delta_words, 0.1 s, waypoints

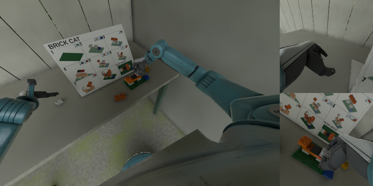R -13 434 467, -14 97 -20, -64 7 77, 16, tips 18 25 107, 18 67 108, 6 45 63. L -463 389 276, 8 72 69, 99 -2 -10, 34, tips 15 -13 124, 15 -80 125, 7 -44 74. Base. Camera 486, 0 81 58, 100 0 0

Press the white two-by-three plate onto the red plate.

R right 2 down 8 near 2 tipaway 0 close 15t499510496i502489495m500499500 L up 1 away 1 open 1t501500500i500499500m500500500 B500500500
